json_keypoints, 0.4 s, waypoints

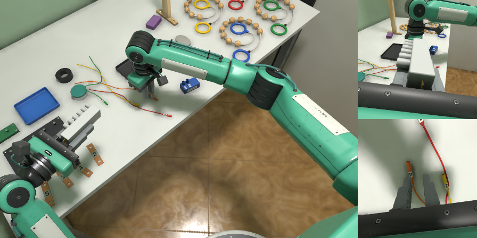R 744 -91 36, -1 2 -100, -30 95 2, 19. L 633 144 205, 41 -90 -13, -91 -38 -17, 25. Camera 228 124 781, 42 -28 -86, -57 -82 -1
{"right": {"points": [745.3, -93.0, 155.9, 749.6, -109.3, 35.5, 737.7, -71.9, 36.4]}, "left": {"points": [584.6, 252.3, 220.3, 613.0, 135.2, 200.7, 653.6, 152.3, 208.3]}}

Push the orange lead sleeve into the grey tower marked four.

{"right": {"points": [751.0, -103.7, 132.1, 755.0, -120.1, 11.7, 743.4, -82.5, 12.6]}, "left": {"points": [585.0, 250.6, 220.9, 624.2, 138.0, 203.3, 643.2, 146.1, 206.9]}}
